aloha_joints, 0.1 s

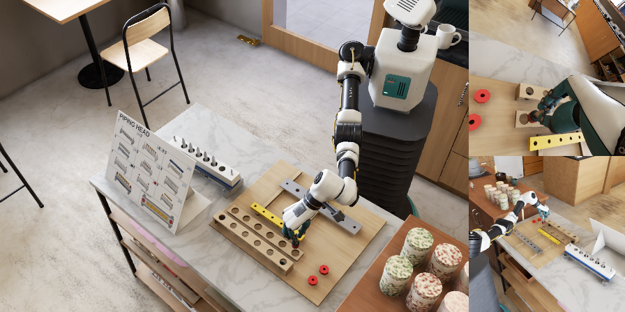R joints 70 -13 41 -36 -82 53, 725 -167 915, 0 0 -100, 72 -70 0, 4, tips 14 35 125, 24 54 127, 7 55 125, -10 41 58, -21 41 52. Torso joints 264. Base. Camera 1520 45 2160, -61 -32 -73, -40 91 -6
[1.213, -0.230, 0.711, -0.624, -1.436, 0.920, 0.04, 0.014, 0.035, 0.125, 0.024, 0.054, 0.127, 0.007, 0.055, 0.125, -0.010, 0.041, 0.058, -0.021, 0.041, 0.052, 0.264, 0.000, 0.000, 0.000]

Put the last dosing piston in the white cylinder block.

[1.128, -0.184, 0.935, -0.590, -1.519, 0.796, 0.00, 0.016, 0.044, 0.122, 0.022, 0.047, 0.124, 0.006, 0.051, 0.123, -0.010, 0.042, 0.057, -0.021, 0.041, 0.052, 0.264, 0.000, 0.000, 0.000]
